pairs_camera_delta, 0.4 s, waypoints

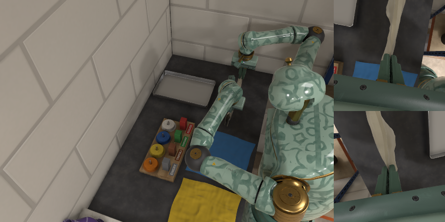R 364 -171 1467, 5 65 76, -92 -26 28, 2. L 285 -16 1341, 21 28 94, 92 27 -29, 2. Base. Camera 1987, -5 -64 -77

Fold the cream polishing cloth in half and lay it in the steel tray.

R: position x=+0 y=+0 z=+0 rotation rx=+0.1 ry=+0.0 rz=+0.0 grip=-2 | L: position x=+0 y=+0 z=-1 rotation rx=-0.1 ry=+0.0 rz=+0.0 grip=-2 | base forward=+0 left=+0 turn_left=+0.0
